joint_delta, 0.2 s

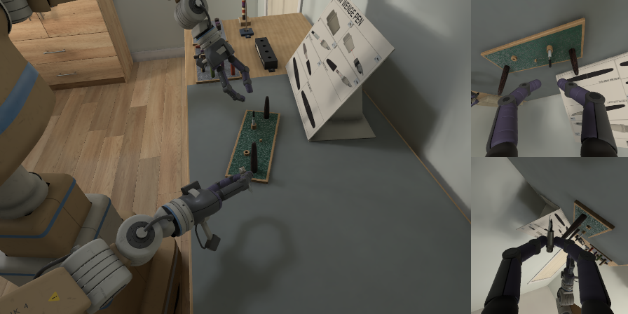R joints 60 30 -87 85 7 -8 -65, 579 -29 113, 67 72 -20, -64 42 -64, 7, tips 0 -11 146, 0 12 145. L joints 91 44 -87 89 -57 -12 14, 575 255 128, 54 -26 -80, 44 90 0, 26, tips 0 22 146, 0 -21 146. Torso joints 460. Base. Camera 601 -396 560, -7 69 -72, 100 5 -5

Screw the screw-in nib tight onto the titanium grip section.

R500500500499500500500493t500520490i500472485 L466485491468540491471483t500496499i500506498 B500500500
